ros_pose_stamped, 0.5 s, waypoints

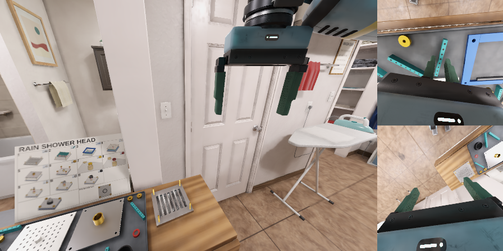R 419 -106 487, 0 0 -100, 0 100 0, 110. L 282 499 30, 0 0 -100, -8 100 0, 23. Base. Camera 181 3 542, 93 3 -36, 3 -100 0
right_pose: {position: {x: 0.4186, y: -0.1063, z: 0.4869}, orientation: {x: 0.000, y: 1.000, z: 0.001, w: 0.001}}
right_gripper: {position: 0.1100}
left_pose: {position: {x: 0.2819, y: 0.4986, z: 0.0299}, orientation: {x: 0.039, y: -0.999, z: -0.001, w: 0.002}}
left_gripper: {position: 0.0228}
base: {forward: 0.0000, left: 0.0000, turn_left: 0.000}

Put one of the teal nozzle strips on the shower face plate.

right_pose: {position: {x: 0.4185, y: -0.1064, z: 0.4869}, orientation: {x: 0.000, y: 1.000, z: 0.001, w: 0.001}}
left_pose: {position: {x: 0.2821, y: 0.4987, z: 0.0276}, orientation: {x: 0.038, y: -0.999, z: -0.001, w: 0.001}}
left_gripper: {position: 0.0013}
